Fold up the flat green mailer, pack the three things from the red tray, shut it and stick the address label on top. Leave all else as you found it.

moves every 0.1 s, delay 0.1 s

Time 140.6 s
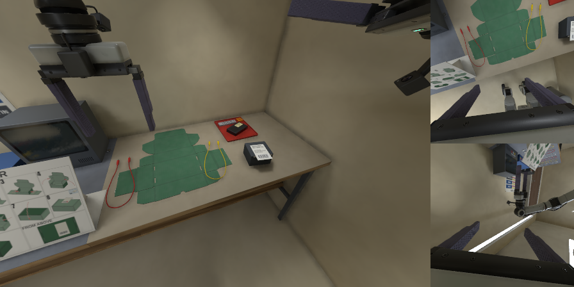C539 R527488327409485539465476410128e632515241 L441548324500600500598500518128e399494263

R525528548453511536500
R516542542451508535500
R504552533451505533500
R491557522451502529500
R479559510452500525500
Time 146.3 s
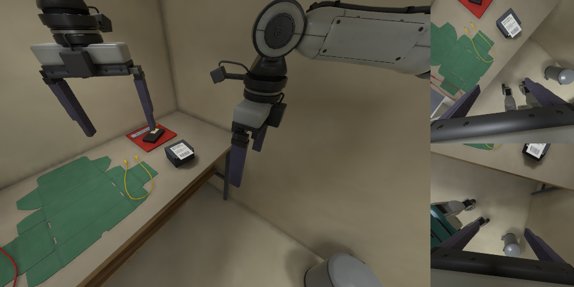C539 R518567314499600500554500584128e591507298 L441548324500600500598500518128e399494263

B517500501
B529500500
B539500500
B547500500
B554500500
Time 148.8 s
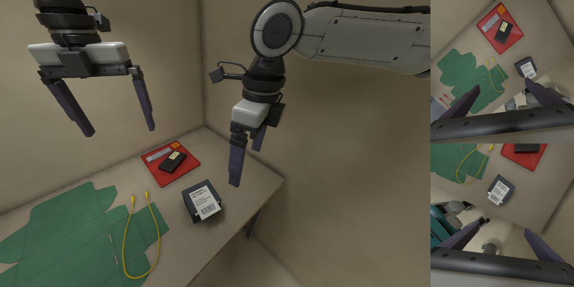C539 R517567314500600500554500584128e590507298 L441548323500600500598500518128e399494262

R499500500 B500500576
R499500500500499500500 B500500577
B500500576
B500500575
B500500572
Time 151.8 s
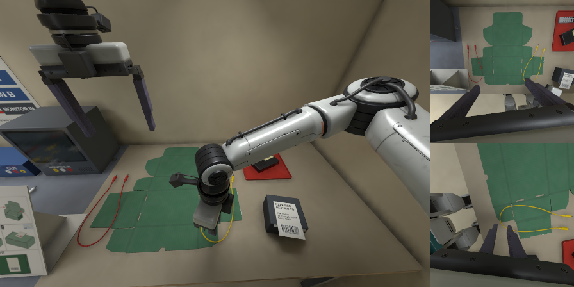C539 R496618296501600500531500595027e566527311 L441548324500600500598500518128e399494263

R496536497
R498521499501499500500
R499506500
hold
hold
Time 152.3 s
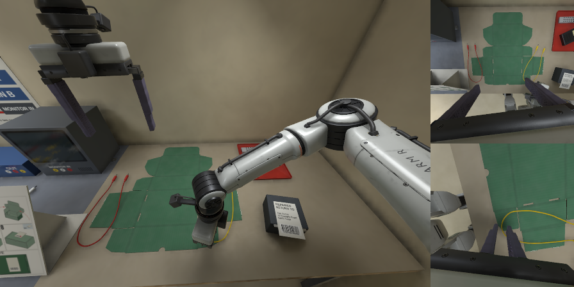C539 R494632295501600500528500596024e561536312 L441548324500600500598500518128e399494263

R500510500500500500496
R499519500
R499519500
R500515500
R500512500
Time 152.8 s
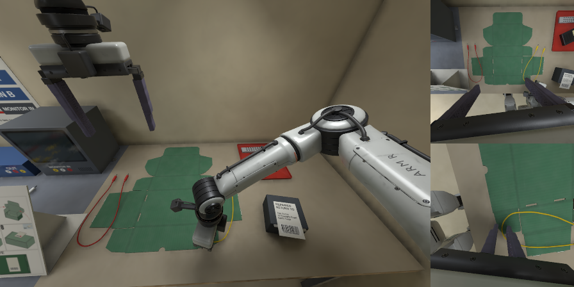C539 R494638294501600500527500596020e560540312 L441548324500600500598500518128e399494263

R500508500
R500504500
R500503500
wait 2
R500501500
R500500500500500500494e499498500
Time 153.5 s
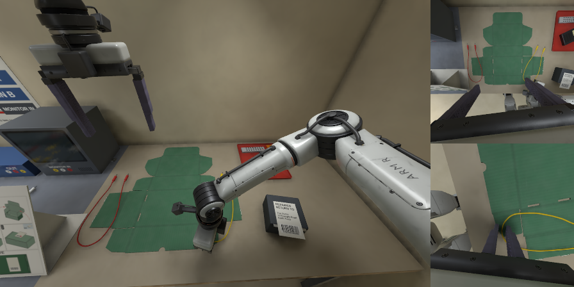C539 R494642295500600500527500596020e559543313 L441548324500600500598500518128e399494263

Re498498500
hold
hold
hold
R500500500500500500495
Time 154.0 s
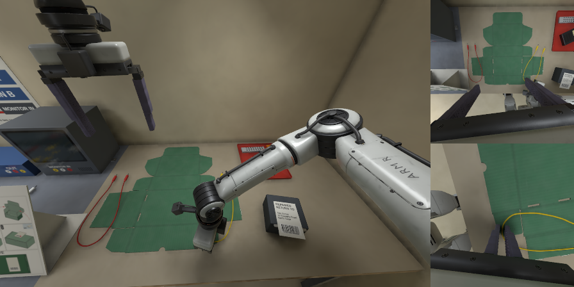C539 R494642294500600500527500596014e559542312 L441548324500600500598500518128e399494263

hold
R500500500500500500497
hold
R500500500500500500497
hold
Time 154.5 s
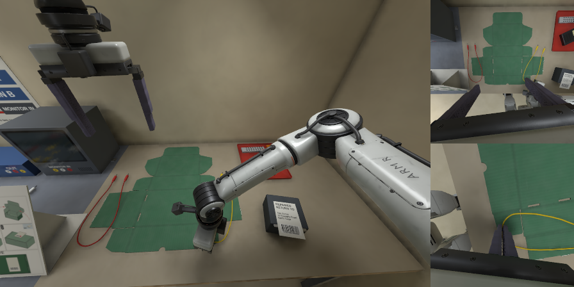C539 R494642294500600500527500596003e559542312 L441548324500600500598500518128e399494263

hold
R500500500500500500504
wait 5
R502490502
R504480504500499500500
R506475505499497500500
R508474506499496500500
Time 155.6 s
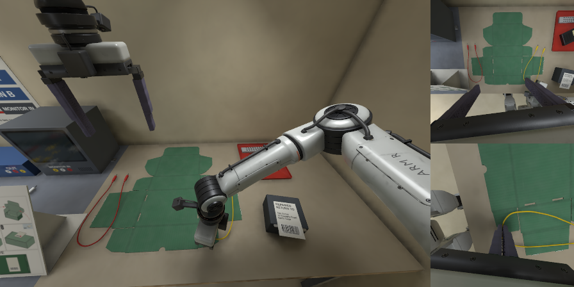C539 R495636296500600500526500597003e561539312 L441548324500600500598500518128e399494263

R511471509500494500500e515478497
R513469510500492500500
R515469511500491500500
R517471513500490499500
R520474514500488499500
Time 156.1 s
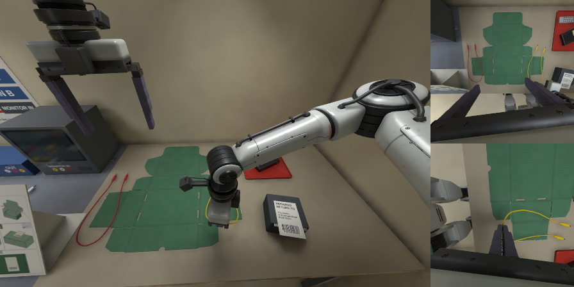C539 R502618301500600500512500599003e572527311 L441547324500600500598500518128e399494263

R522477516500487500500
R524479517500486500500
R525480518500486499500e525491490
R525480518500486499500e524491489
R524482517500486499500e523492488
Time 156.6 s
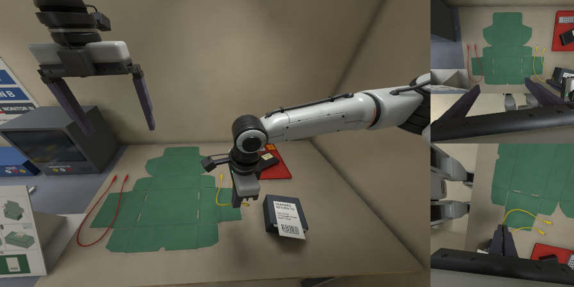C539 R516606311500600500483500599003e590522304 L441548324500600500598500518128e399494263

R515489510500492499500e513497493
R504497503500498500500e503500498
R500500500
hold
R503500501500498500500
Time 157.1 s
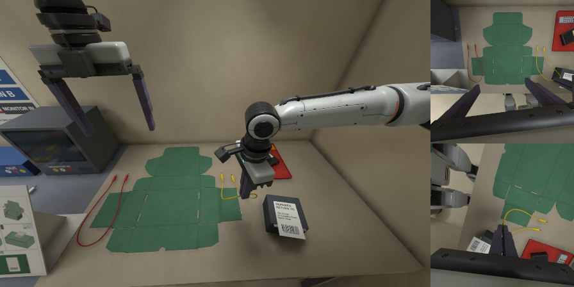C539 R520602314500600500476500597003e593521302 L441548324500600500598500518128e399494263

R518499504500491500500
R535498507500485500500
R542497509500482500500
R543497509500481499500
R542499511500481499500e529504476
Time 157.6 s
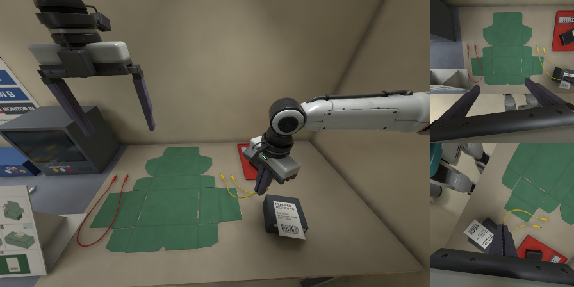C539 R535601317499600500454500589003e604523295 L441548324500600500598500518128e399494263

R540501513500481499500
R539504516500481499500
R537508519500481500500
R536510522500481500500
R536510522501481499500
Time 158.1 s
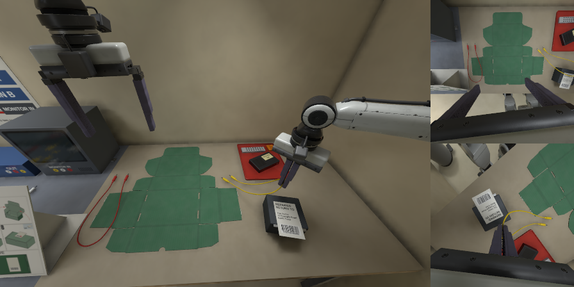C539 R557604326499600499425500566003e618528283 L441548324500600500598500518128e399494263

R535512520501482499500
R534515519501484500500
R531519516501486500500e505503493
R529523513500488500500
R528524512500489500500
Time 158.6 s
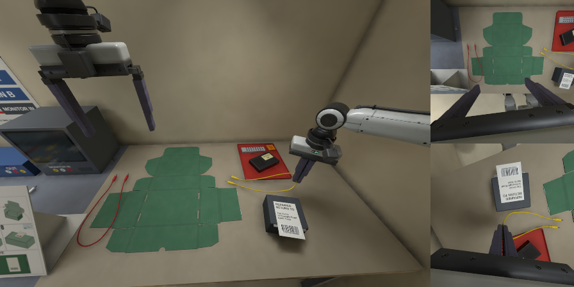C539 R576612336500600500408500540003e622532278 L441548324500600500598500518128e399494263

R527526511501489500500
R525526510501490499500
R524526508501491499500
R520527507501493500500
R518527505500495500500
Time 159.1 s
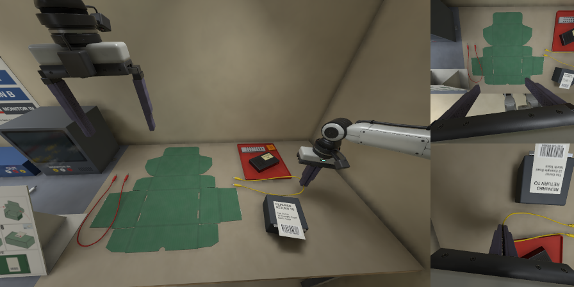C539 R590627342500600500402500522003e622536278 L441548324500600500598500518128e399494262

R514526504500496500500
R511524503501497500500
R508520501501498500500
R505516500
R502509500
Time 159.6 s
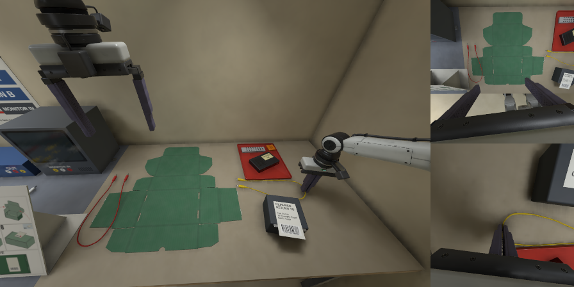C539 R597640343499600500401499516003e621540280 L441548324500600500598500518128e399494263

hold
hold
hold
R500501500
R500502500500500500515
hold
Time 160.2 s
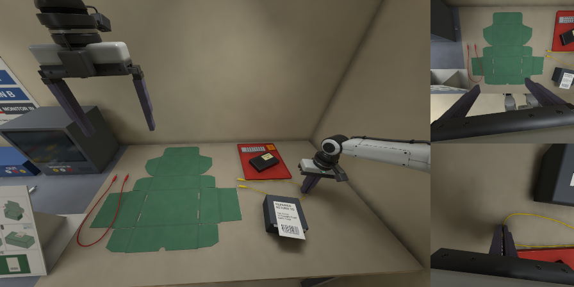C539 R597642343500600500401500516003e621541280 L441548324500600500598500518128e399494263

hold
hold
hold
hold
R496485501500504500500e501493500
R490471502500510500496e502488500
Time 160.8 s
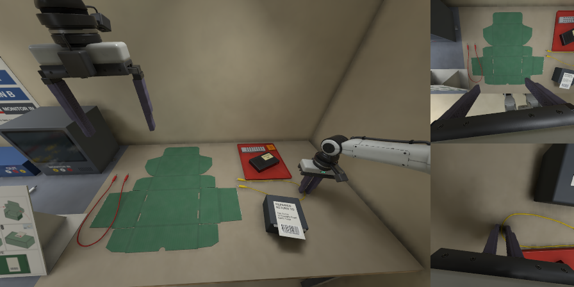C539 R597642343500600500401500517018e621541280 L441548324500600500598500518128e399494263

R481468503500519500500
R473471503499527500493
R467473505499532500500 L499502501
R464475505500536500500 L497506502500500500490
R462477505500538500500 L492513504500501500500
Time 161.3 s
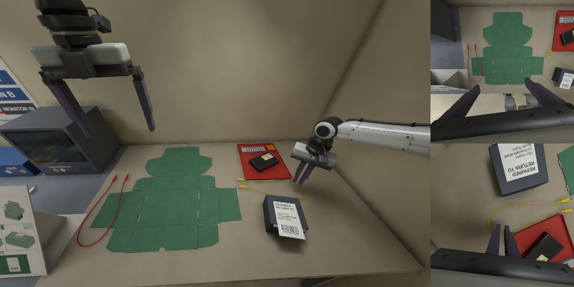C539 R583625345500600500420500560011e619536282 L441549324500600500598500518128e399494263

R462480505499538500497e483489519 L488520507501501500477
R460487506500537501500e481491520 L485528510501501500500
R458495505500537501500e480494519 L482533511501502500487
R457501504500538501500e478498520 L481535511501502500500
R457504505501538501500e476499520 L480534512501502500487
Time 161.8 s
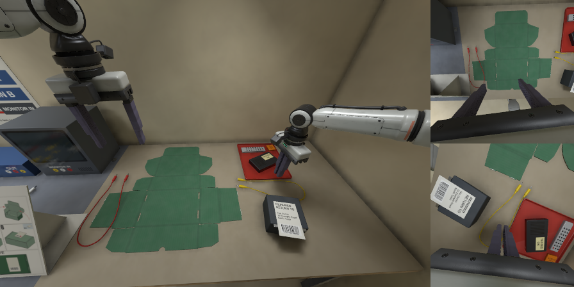C539 R560617348499600501480499598007e610531292 L433563328500600501599500516092e394500264

R456506505501538502500e475500519 L480535512
R456506505501538502503e472499519 L480535512501501500487
R456506505501538502503 L481534511502502500500
R456505504501537502493 L480535511502502501486
R456505504501537502500 L480535512
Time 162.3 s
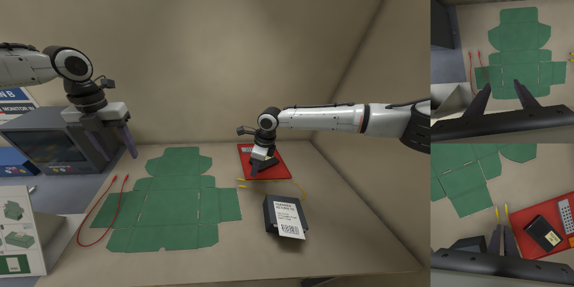C539 R536621351498600503550498586010e595531303 L422582335500600503599500512056e389510265

R456505505501538502500 L481534512501502500488e497515504
R456506505501538502500 L481534511e497515503
R456505505501538501500 L480535511502502500487e497517504
R456505505501537501500 L480535512
R460505504501534502500e460503507 L480534512501501500487
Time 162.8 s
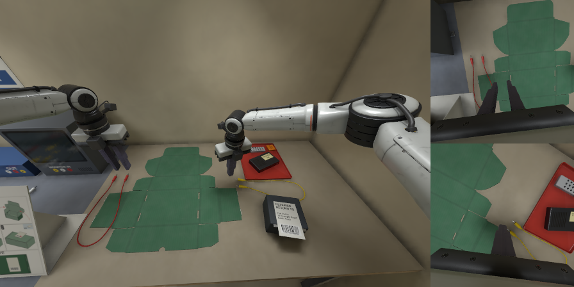C539 R511624353500600506595499531000e574533311 L411602341500600504600500509027e388520268

R476503502501522502500 L481534511502502501500
R492500501 L481535511502502501487
L481534512
L483532511501502500500
L489520507
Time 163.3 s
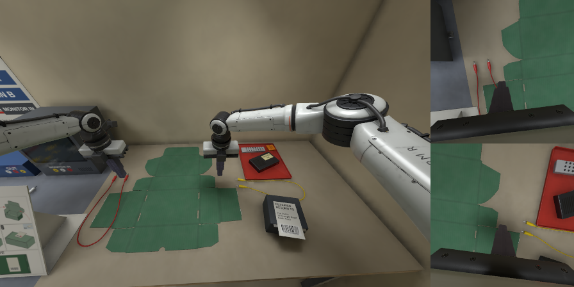C539 R502625354500600507600500505000e563534312 L400622348500600506600500506000e389532272

hold
L500499500
hold
R500503500 L500502500
R500513501 L500513501
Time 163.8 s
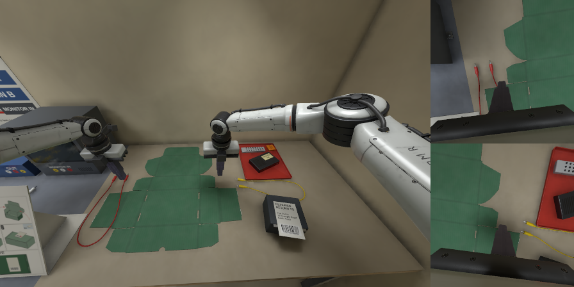C539 R502625354499600507600500505000e564534312 L398625349500600507600500505000e390536273

R500524501 L501524501e505511503
R500529500 L501528501e507512505
R500526501 L501526501
R500522501 L500522501
R500518500 L500517501
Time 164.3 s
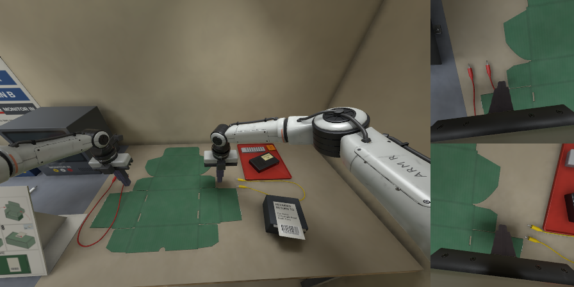C539 R502639355499600507600500505000e561542312 L398639349500600506600500505000e393544275

R500513500 L500513500
R500509500 L500510500
R499505500 L500505500
L500503500
hold
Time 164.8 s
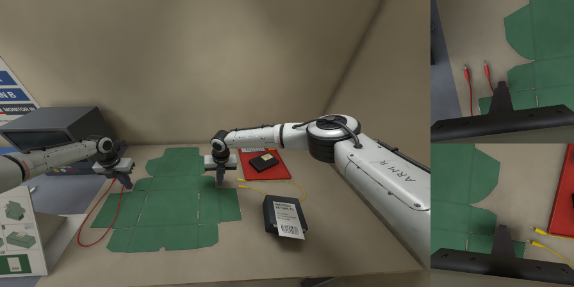C539 R502643355499600507600500505000e560545313 L398643350500600507600500505000e394546276

hold
R497503500 L502502500
R495502499 L505502500
R492501499 L507501501
R491500499 L509501501
R494497500500500500500 L507497500
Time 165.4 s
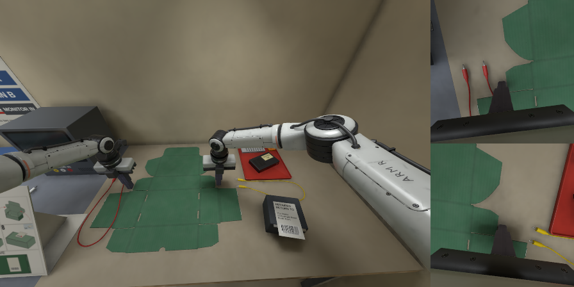C539 R500643355500600507600500505000e559545312 L399643350499600507600500505000e395546276

R497493500 L505493500
R497490500 L503490500
R496490499 L504490500
R495490499 L505491500
R494489500 L505490501
